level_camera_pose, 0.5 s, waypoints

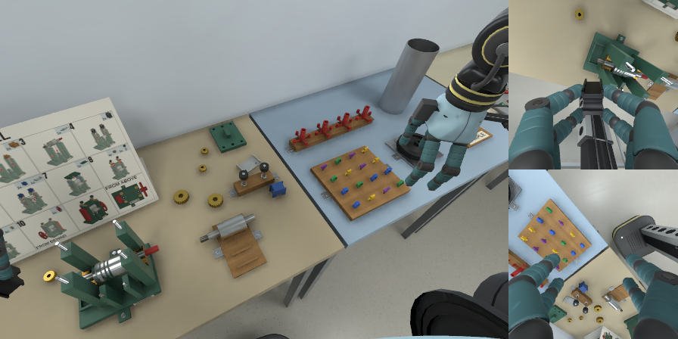R 305 354 304, 0 100 0, -24 0 -97, 83, tips 19 -50 131, 19 50 131, -19 50 131, -19 -50 131. L -395 390 110, 22 97 -6, 67 -11 74, 19, tips 19 17 129, 19 -19 131, -19 -18 131, -19 17 130. Base. Camera 1483, 0 78 62, 100 0 0
R576588326500600500476500403083t500500500i500500500m500500500r500500500 L401598278522597494567489574019t500500500i500500500m500500500r500500500 B500500500

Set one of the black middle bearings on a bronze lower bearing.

R576588326500600500476500403084 L411604288526596493588479544005t500469481i500547461m500546462r500455464
